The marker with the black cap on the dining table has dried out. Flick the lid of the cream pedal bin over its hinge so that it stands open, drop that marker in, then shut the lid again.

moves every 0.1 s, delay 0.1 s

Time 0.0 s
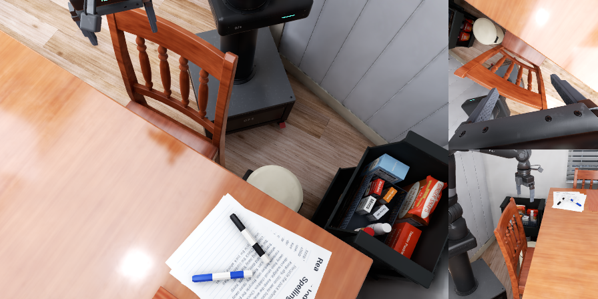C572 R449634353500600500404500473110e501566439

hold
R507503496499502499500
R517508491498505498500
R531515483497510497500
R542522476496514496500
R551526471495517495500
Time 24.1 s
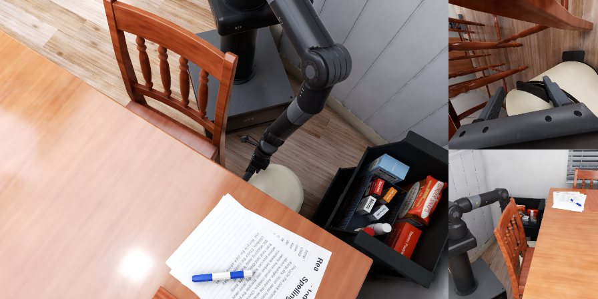C572 R522821323457574449530565569080e565678365

R496522506495509493500
R498519506496508494500
R499517505496507495500
R500510504
hold
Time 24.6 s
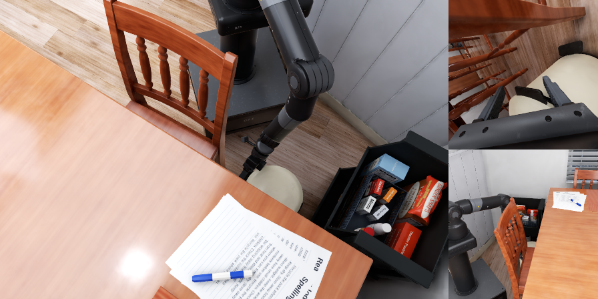C572 R520832326457574449547567557080e557688363

R500500500
hold
R501499501
R506490507
R512481513e514481502
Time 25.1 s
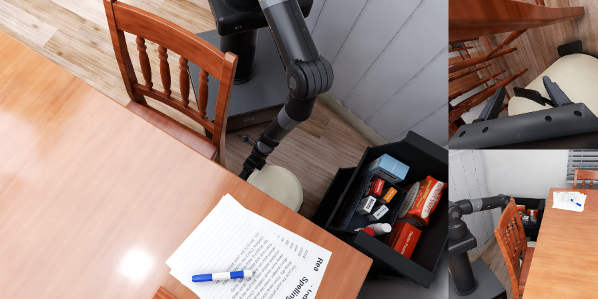C572 R520832327457574449547567557080e557689363

R516470516
R519462516500501500530
R519452510
R518445504
R515442499
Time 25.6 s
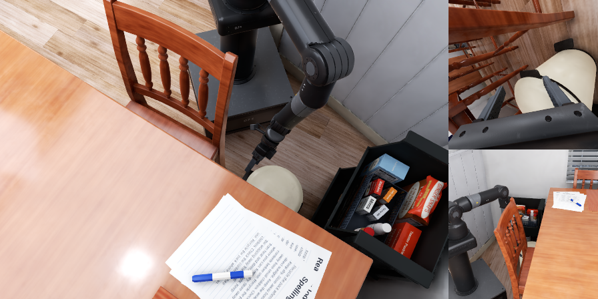C572 R530810333457574449548567557080e565666364

R514445497e511445511
R512457497
R508471498
R504485499
hold
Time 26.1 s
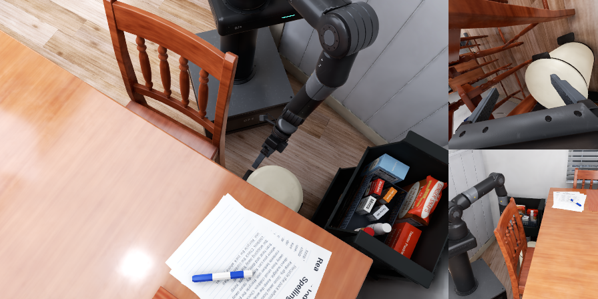C572 R535791333457575449548567557110e568648368

hold
hold
hold
hold
hold
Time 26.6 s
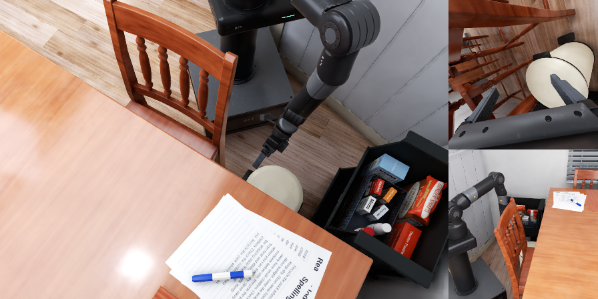C572 R535790333457574449548567557110e568647369

hold
hold
hold
hold
hold
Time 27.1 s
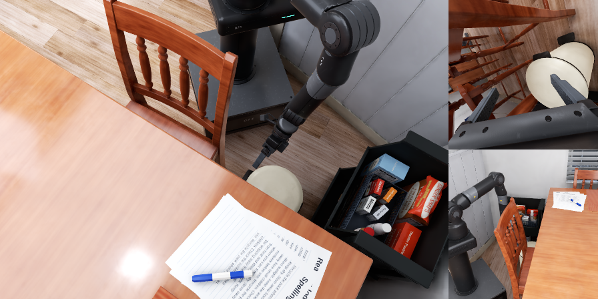C572 R535790333457574449548567557110e568647369

hold
hold
hold
hold
hold
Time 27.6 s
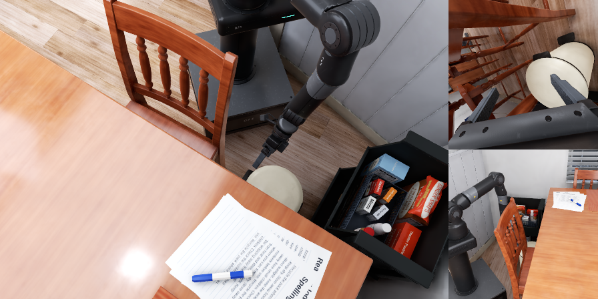C572 R535790333457574449548567557110e568647369

done
